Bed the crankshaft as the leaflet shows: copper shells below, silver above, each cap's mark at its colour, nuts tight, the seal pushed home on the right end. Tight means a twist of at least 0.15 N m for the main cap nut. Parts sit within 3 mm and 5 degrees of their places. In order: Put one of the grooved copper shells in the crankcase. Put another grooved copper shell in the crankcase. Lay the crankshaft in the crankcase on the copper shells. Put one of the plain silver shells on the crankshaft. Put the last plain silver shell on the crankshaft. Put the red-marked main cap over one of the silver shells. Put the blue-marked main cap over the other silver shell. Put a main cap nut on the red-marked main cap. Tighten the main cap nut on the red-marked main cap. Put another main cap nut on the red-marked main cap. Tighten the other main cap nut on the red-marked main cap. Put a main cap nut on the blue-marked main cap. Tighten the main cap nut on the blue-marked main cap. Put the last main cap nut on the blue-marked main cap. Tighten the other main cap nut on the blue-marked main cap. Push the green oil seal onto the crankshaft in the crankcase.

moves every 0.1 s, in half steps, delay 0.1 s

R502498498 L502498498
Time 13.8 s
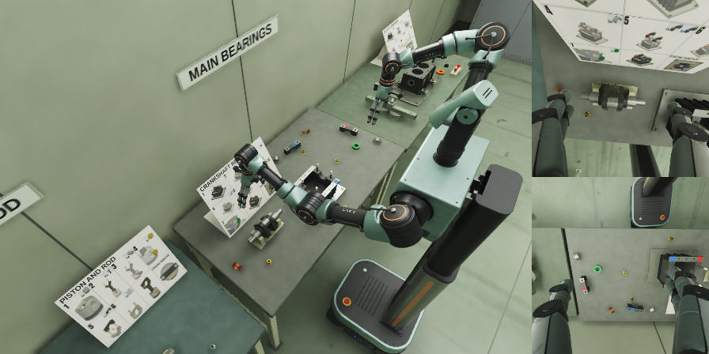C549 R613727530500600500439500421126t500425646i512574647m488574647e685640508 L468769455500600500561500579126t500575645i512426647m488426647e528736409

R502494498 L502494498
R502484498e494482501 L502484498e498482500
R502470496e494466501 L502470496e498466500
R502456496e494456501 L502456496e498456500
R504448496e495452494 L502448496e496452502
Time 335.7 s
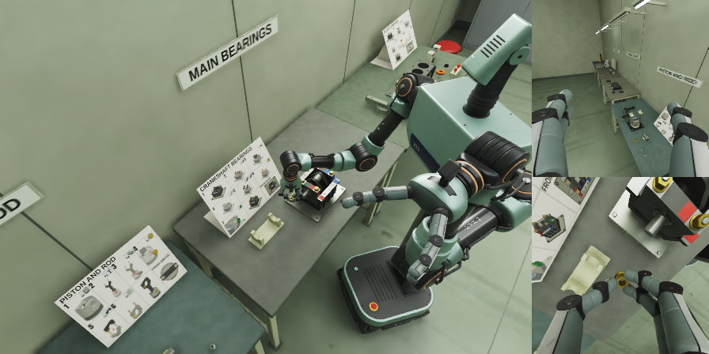C549 R513778457501600500600499499007t500488645i512513646m488511647e588737475 L540609315413517453453506588126t500575645i512426647m488426647e583677332

B447460484
B450463486
B454466487
B460470488
B466475490
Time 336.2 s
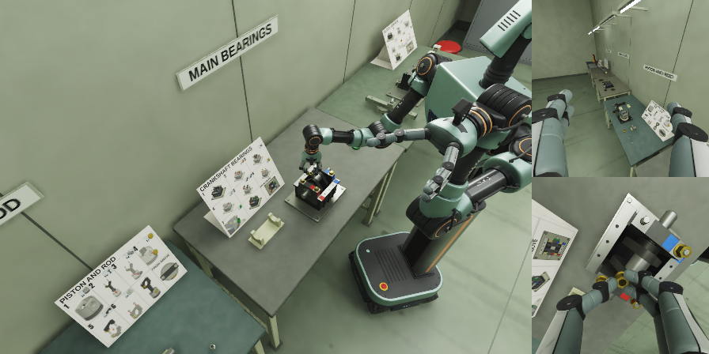C549 R537778491500600500600500494007t500488645i512513646m488511647e613737505 L557609349411517458458506591126t500575645i512426647m488426647e600677363

B472480492
B479484494
B487490496
B495496498
hold
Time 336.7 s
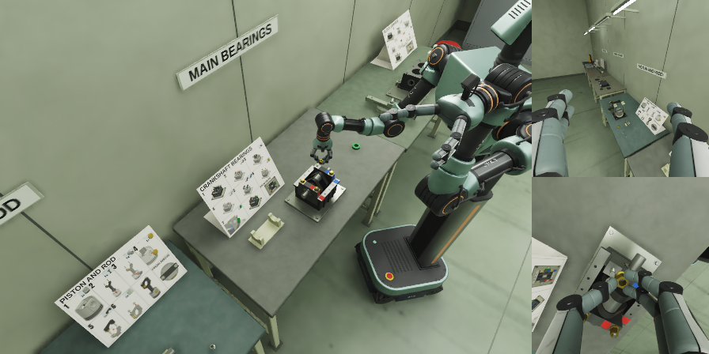C549 R550778508500600500600500491007t500488645i512513646m488511647e626737519 L566609365410516460461506592126t500575645i512426647m488426647e609677378

hold
hold
hold
hold
hold
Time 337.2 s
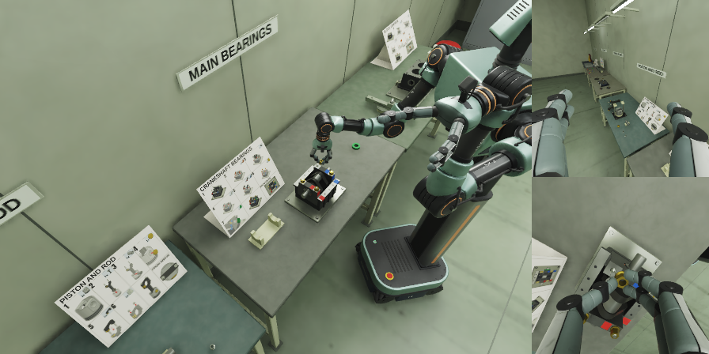C549 R549778507501600500600499491007t500488645i512513646m488511647e627737520 L565609364410517461461506592126t500575645i512426647m488426647e609677378

hold
hold
hold
R484508502498500496500
R470514503495500492500
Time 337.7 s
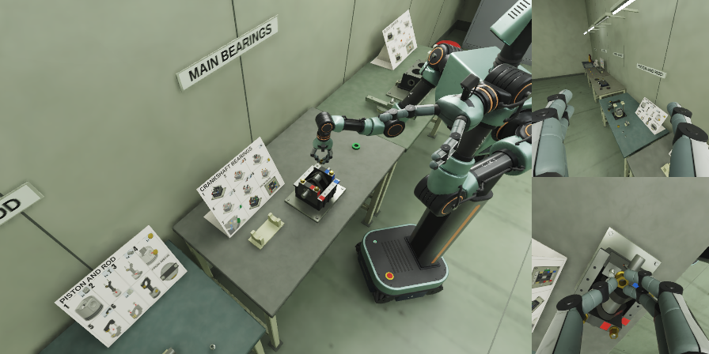C549 R550778508501600500600499491007t500488645i512513646m488511647e627737520 L565609364410517461461506592126t500575645i512426647m488426647e609677378

R478508504497500492500
hold
R502498502
hold
hold
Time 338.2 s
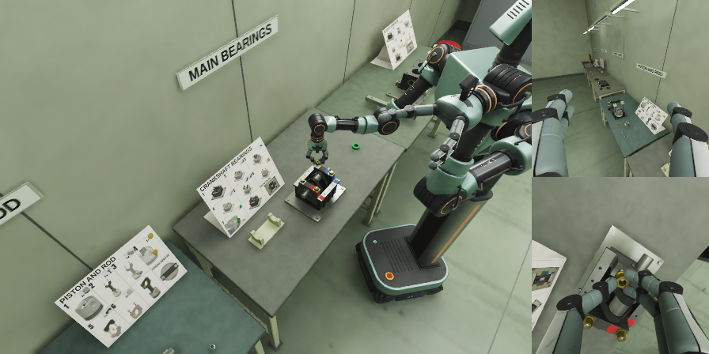C549 R545781508505600498599494491007t500488645i512513646m488511647e620733521 L565609365410517461461506592126t500575645i512426647m488426647e609677378

hold
R502502502 L502498502
R502506502
R502510502
R502510500
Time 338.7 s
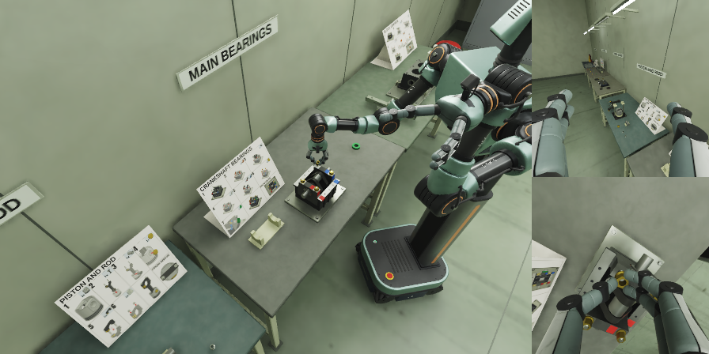C549 R545781508505600498599495491007t500488645i512513646m488511647e621734521 L565609364410517461461506592126t500575645i512426647m488426647e609677378

R504510500
R504508502
R502510502
R502510500
R502498500t500506498m500494497
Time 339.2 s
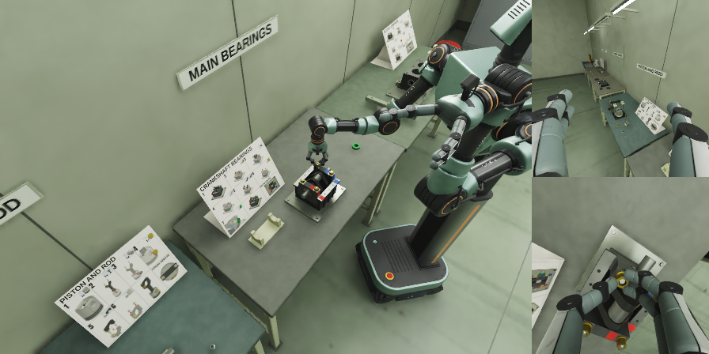C549 R545784508505600498599495491006t500488645i512513646m488510646e621734521 L566609365410517461461506592126t500575645i512426647m488426647e609677378

hold
hold
hold
hold
hold
R506498499500502502500
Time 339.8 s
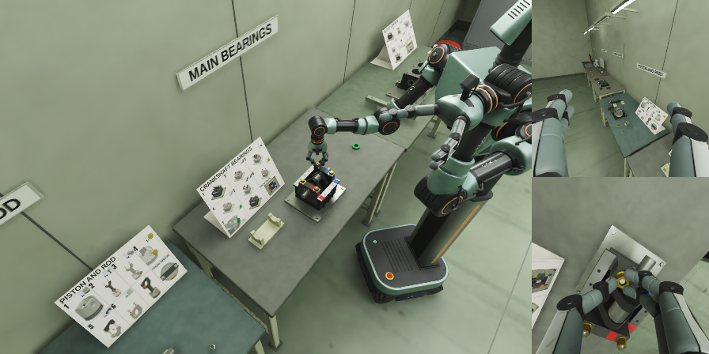C549 R545784508505600498599495491007t500488645i512513646m488510646e621734521 L565609365410517461461506592126t500575645i512426647m488426647e609677378

R508498499500504502500t500513494i500488495m500489495
R508498499501512506500t500523488i500482491m500482491
R508498499503524508500t500527484i500480491m500480490
R508498499503542506500t500527484
R506498499500564502500
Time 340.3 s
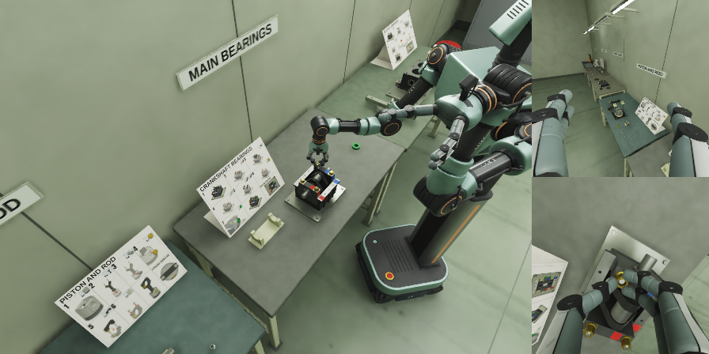C549 R545784508501600499598499482004t500488645i512511645m488508645e624736521 L565609365410517461461506592126t500575645i512426647m488426647e609677378

R506498499500586500500
R506498499500604500500
R506498497500612500500
R506498497498614500500
R506498495498612500500
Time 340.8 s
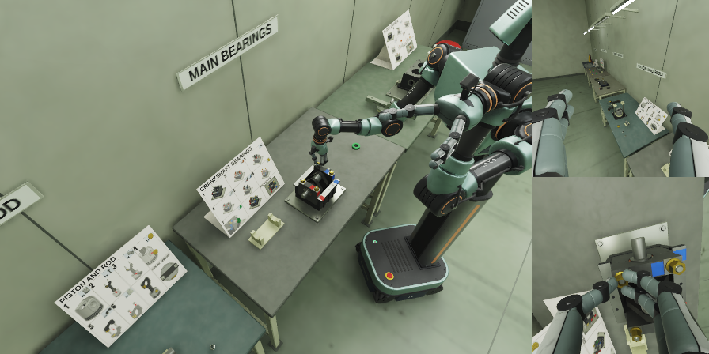C549 R546784509499600500554500416004t500488645i512511645m488508645e625736521 L565609365410517461461506592126t500575645i512426647m488426647e609676378

R504498496498614498500
R504498496500616498500
R504498496500612500500
R501498494500612500500
R501498494498612500500
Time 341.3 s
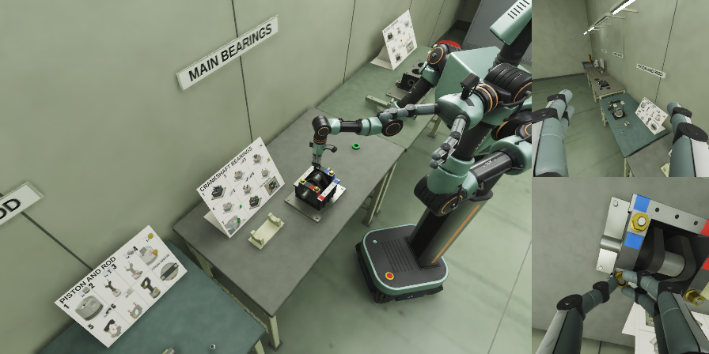C549 R546784509500600500453500412004t500488645i512511645m488508645e625736521 L566609365410517461461506592126t500575645i512426647m488426647e609677378

R500498496498612500500
R500498496498612500500
R498498496500614500500
R498498496500614500500
R498498496500612500500
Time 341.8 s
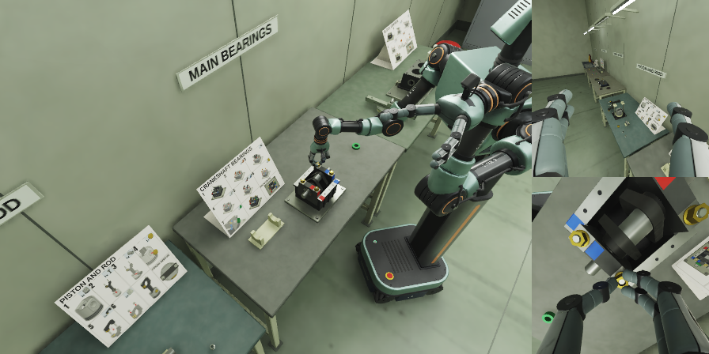C549 R547784508500600500400500497004t500488645i512511645m488508645e625736521 L566609365410517461461506592126t500575645i512426647m488426647e609677378

R498498498498616500500
R496498498498616500500
R496498500500612500500
R498498500500614500500
R498498502500612502500
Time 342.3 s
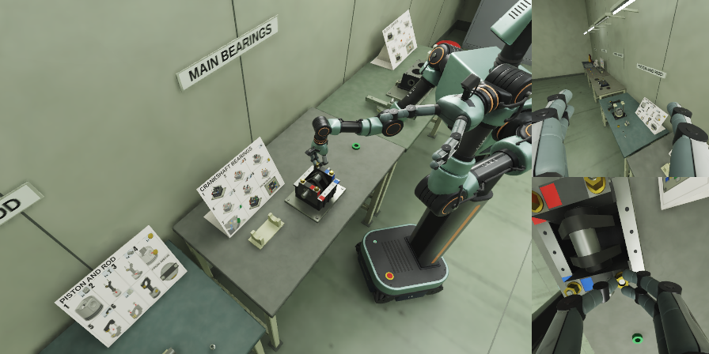C549 R547784508500600500447500585004t500488645i512511645m488508645e625736520 L566609364410517461461506592126t500575645i512426647m488426647e609677378

R498498502500614502500
R498498502500612500500
R500498504498612500500
R500498504498612500500
R502498504500614500500
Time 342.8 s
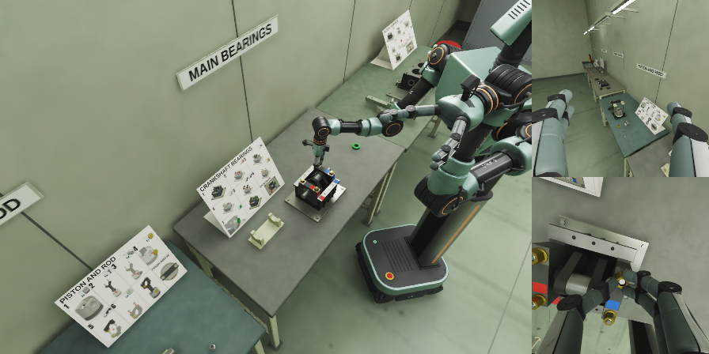C549 R546784508500600500547500588004t500488645i512511645m488508645e625736520 L565609364410517461461506592126t500575645i512426647m488426647e609677378

R502498504500604500500
R504498502500566500500
hold
hold
hold
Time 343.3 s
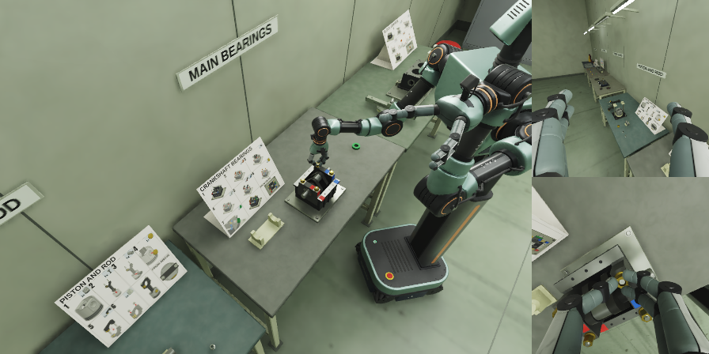C549 R546784508500600500594500535004t500488645i512511645m488508645e624736520 L565609364410517461461506592126t500575645i512426647m488426647e609677378

Rt500514494i500490496m500490496
R504498502500496500500t500499500i500499500m500499500
R504498502500490500500t500499500i500501500m500501500
R504498502500480500500t500498500i500503500m500503500
R502500502500444500500t500498500i500504500m500504500
R502500502500404500500t500496499i500506500m500508500
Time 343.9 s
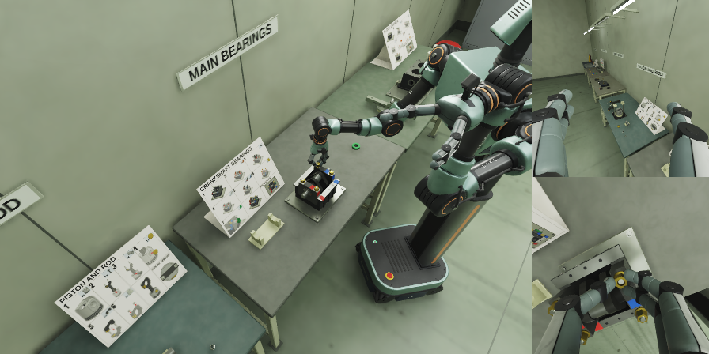C549 R546784508500600500588500547010t500484646i512513646m488510646e625736520 L566609364410517461461506592126t500575645i512426647m488426647e609676378

R502498502500388502500t500496499m500509500
R502496502500382502500t500496500m500507501
R502498502500382500500t500498501i500501501m500503501
R502498500500384500500i500501501
R502498500500382500500
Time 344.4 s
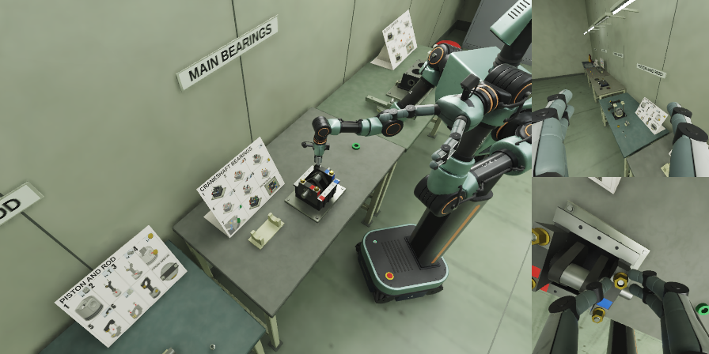C549 R546785508500600500504500600023t500479646i512519646m488520647e625736520 L566609365410517461461506592126t500575645i512426647m488426647e609677378

R502498500500382500500t500501500
R502498502500382500500
R502498502500386500500
R502498502500386500500
R502498500500384500500
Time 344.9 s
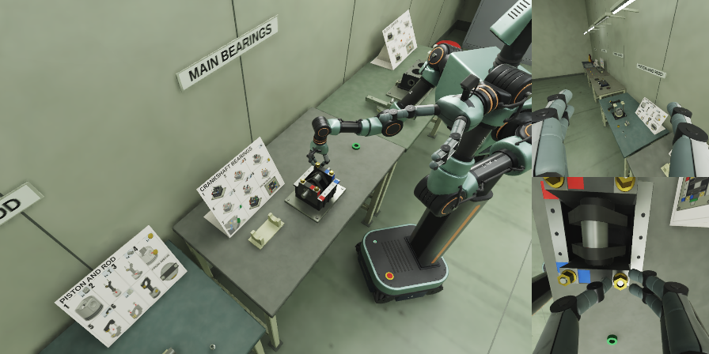C549 R546785508500600500413500549022t500480646i512519647m488519647e625736520 L565609364410517461461506592126t500575645i512426647m488426647e609677378

R502498500500384502500
R502498502500384502500
R502498502500384500500
R502498502500386500500
R502498502500384500500
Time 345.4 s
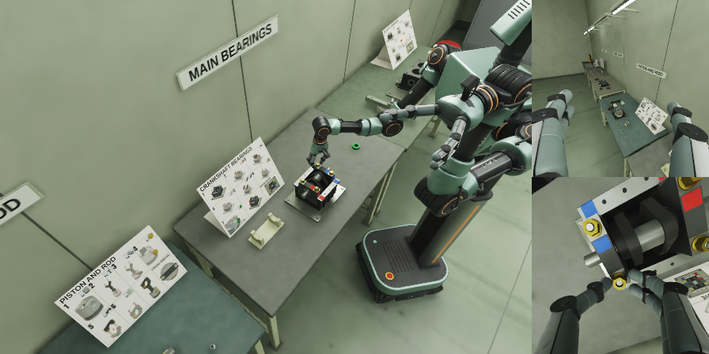C549 R546784508499600500416499446022t500480646i512519647m488519647e625736521 L566609364410517461461506592126t500575645i512426647m488426647e609677378

R502498502500382500500
R502498500500382500500
R502498500500386502500
R502498500500386502500
R504498502502384500500
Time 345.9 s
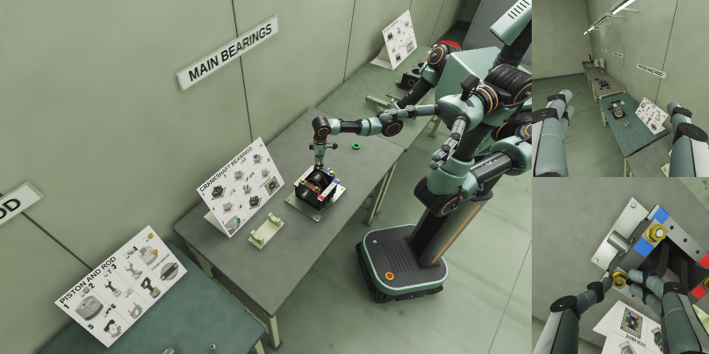C549 R546784508499600499508499400022t500480646i512519647m488519647e625736521 L565609364410517461461506592126t500575645i512426647m488426647e609677378

R502498502502382500500
R502498502500382500500
R502500502500382500500
R504500504500392500500
R504500502500432500500
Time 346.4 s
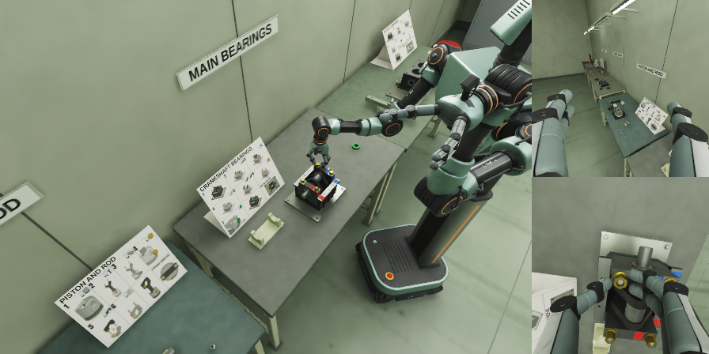C549 R546785508500600500592500461022t500480646i512519647m488519647e625736521 L565609364410517461461506592126t500575645i512426647m488426647e609677378

R504498502500476500500
hold
hold
R500500500500546500500t500505500i500495500m500496500
R498500500500586500500t500506500m500495500
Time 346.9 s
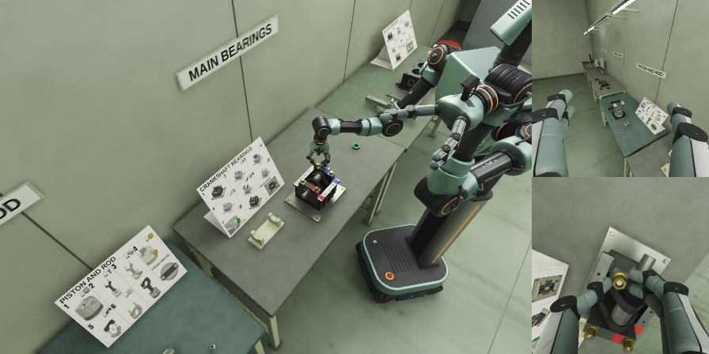C549 R546785508500600500597500476022t500480646i512519647m488519647e625736521 L566609364410517461461506592126t500575645i512426647m488426647e609677378

R498498500500576500500t500506500i500494500m500495500
R502498502500550500500t500500499i500496500m500495500
R504498502500552500500t500506497i500496498m500497498
R504498502500566502500t500511495i500493496m500494497
R502498500500588502500t500514494i500492496m500493496
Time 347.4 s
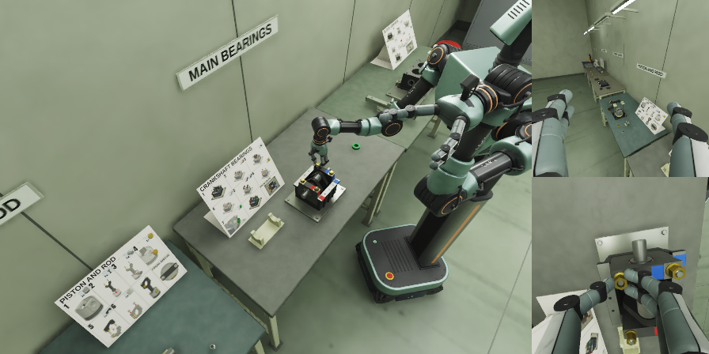C549 R546785508500600500563500422010t500485645i512513646m488512646e624736521 L565609365410517461461506592126t500575645i512426647m488426647e609677378

R502498500500606500500t500514494i500491496m500493497
R502496500500612500500t500514494i500490496m500492497
R502496498500614500500t500517492i500488495m500489496
R502496498500614500500t500520490i500485494m500487494
R502496498498612500500m500486494
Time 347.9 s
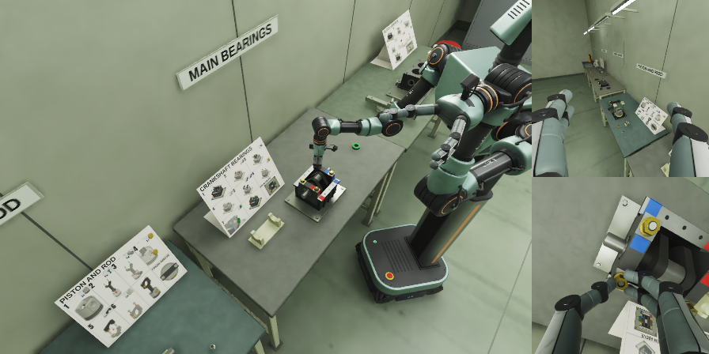C549 R546785509500600500469500405008t500486645i512512646m488512645e625736521 L566609365410517461461506592126t500575645i512426647m488426647e609677378

R500496498500614500500m500487494
R500496498500616500500i500486494
R500496498500614500500
R500496498500612500500
R500496498500614500500t500519491i500487494
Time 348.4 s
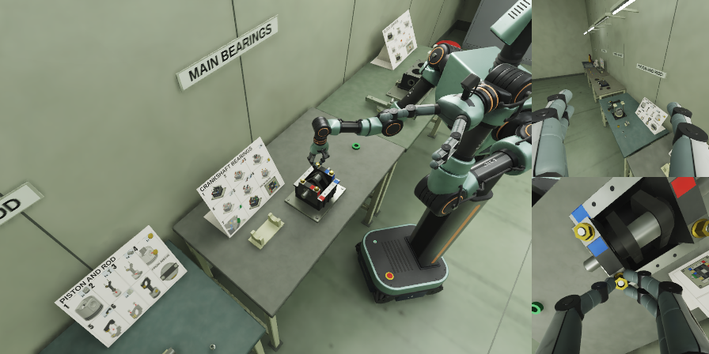C549 R546785508500600500402500481008t500486645i512512646m488511645e625736521 L566609365410517461461506592126t500575645i512426647m488426647e609677378

R498496500500614500500
R498496500500616500500
R498496500500614500500
R498496500500614500500
R498496500500614502500
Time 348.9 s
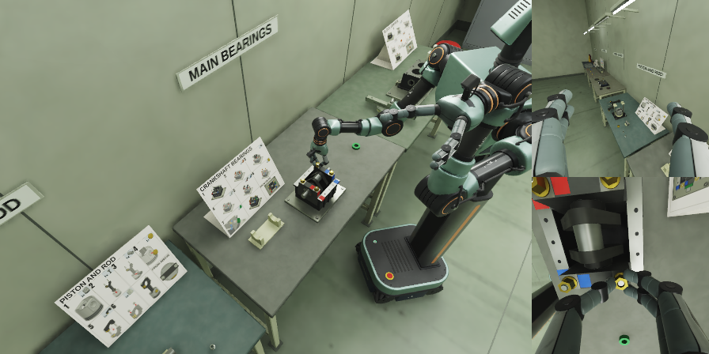C549 R546785508500600500435500576008t500486645i512512646m488512645e624736521 L566609364410517461461506592126t500575645i512426647m488426647e609677378

R498496502500614502500
R498496502500616500500
R498496502500614500500
R500496502500614502500
R500496502500614502500
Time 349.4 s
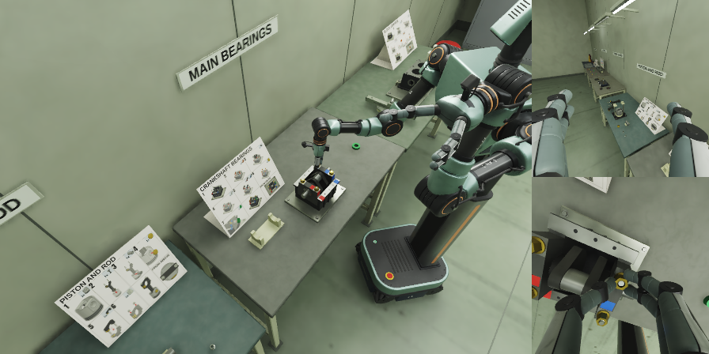C549 R546785508500600500535500594008t500487645i512512646m488512645e624736520 L565609364410517461461506592126t500575645i512426647m488426647e609677378

R500496504498616500500t500517492
R500496504498610500500
R502496504500572500500
hold
R502496502500504502500
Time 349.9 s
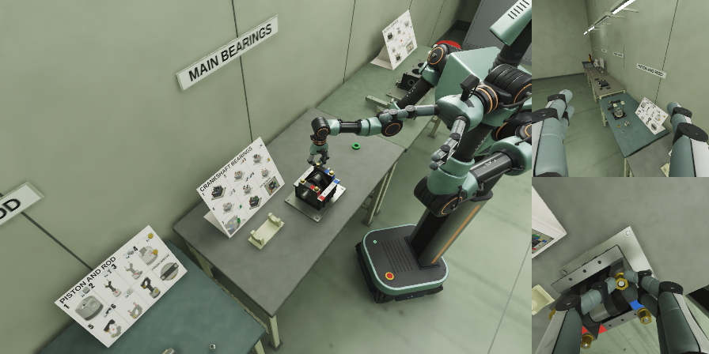C549 R546785508501600500594500535008t500487645i512512646m488512645e624736521 L565609364410517461461506592126t500575645i512426647m488426647e609677378

Rt500515493i500489495m500488494
Rt500512495i500491497m500490496
R502496502500498500500t500505499i500496499m500496499
R502496502500496500500t500499500i500501500m500501500
R502498502500492500500t500498500i500502500m500502500
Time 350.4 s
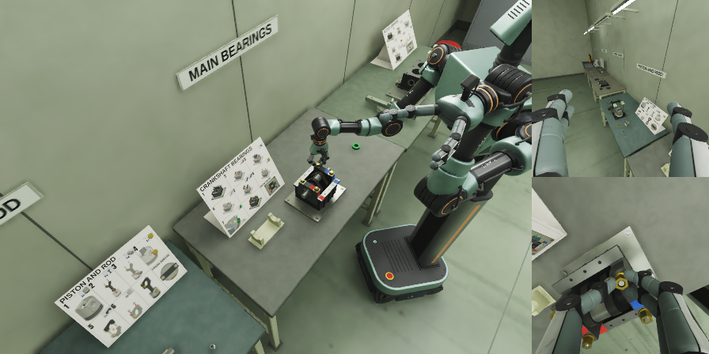C549 R546785508500600500593500536009t500486645i512513646m488512646e624736521 L565609364410517461461506592126t500575645i512426647m488426647e609676378

R502498502500484500500t500497500i500503500m500504500
R504498502500450500500t500497500i500503500
R504498502500412502500
R502498502500392502500t500498500i500502500m500502500
R502498500500390500500t500498500i500502500m500502501
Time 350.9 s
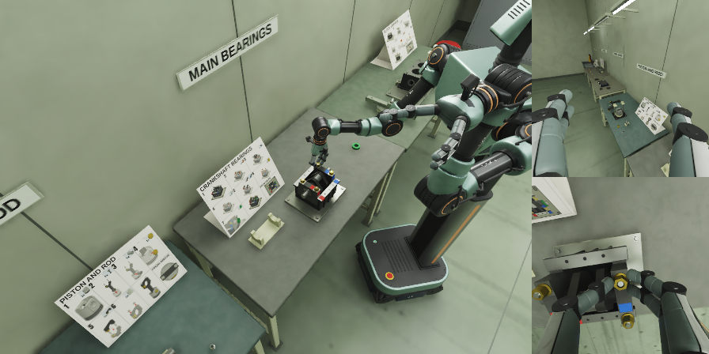C549 R546785508500600500566500575017t500482645i512517646m488516646e625736521 L565609364410517461461506592126t500575645i512426647m488426647e609677378

R502498500500390500500
R502498500500390500500m500502501
R502498502500388500500i500501500
R502498502500388500500
R502498502500388500500
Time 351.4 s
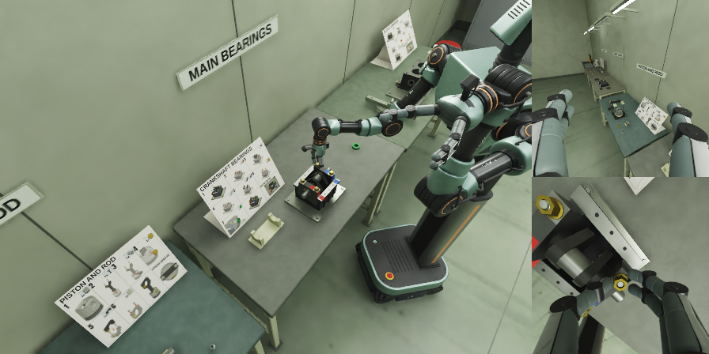C549 R546785508500600500470500595021t500480645i512519646m488518647e624736521 L565609364410517461461506592126t500575645i512426647m488426647e609677378

R502498502500388500500
R502498500498388500500
R502498500498390500500
R502498502500388500500
R502498502500390502500
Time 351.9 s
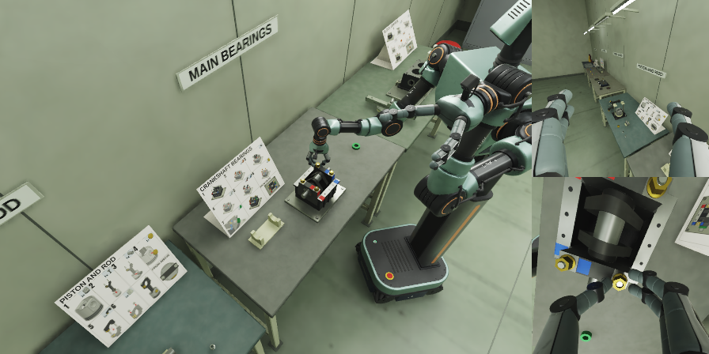C549 R546785508500600499402500522021t500480645i512519646m488519647e624736521 L565609364410517461461506592126t500575645i512426647m488426647e609677378

R502498500500388502500
R502498502500388500500
R502498502500388500500
R502498502500388500500
R502498500500388500500
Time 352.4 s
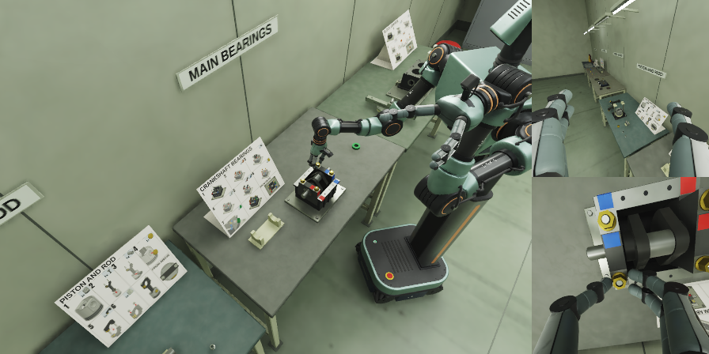C549 R546785508500600500432499427021t500480645i512519646m488519647e624736521 L565609364410517461461506592126t500575645i512426647m488426647e609677378

R502498500500388500500
R504498502500390500500
R504498502500390500500
R502498502500390502500
R502498502500388502500
